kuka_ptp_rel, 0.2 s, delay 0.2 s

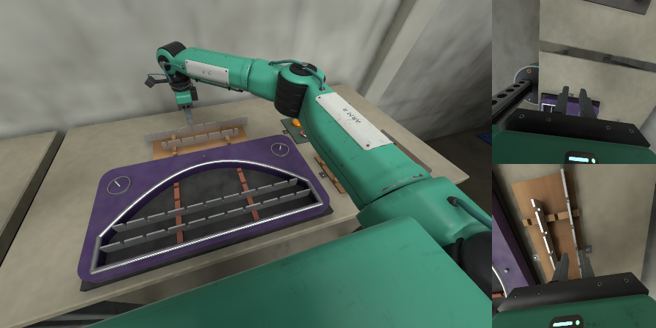R joints 92 3 -90 52 -87 91 -42, 732 16 931, -1 2 -100, 100 0 -1, 22. L joints 147 83 -119 114 -73 112 -58, 415 482 1107, 0 0 -100, 100 0 0, 22. Torso joints 561. Base. Head -17 50. Camera 129 -20 1347, 61 -19 -77, -29 -96 0

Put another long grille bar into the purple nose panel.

R: PTP_REL {A1 -1.17, A2 0.19, A3 -0.47, A4 -0.60, A5 -0.56, A6 -1.12, A7 -0.82}
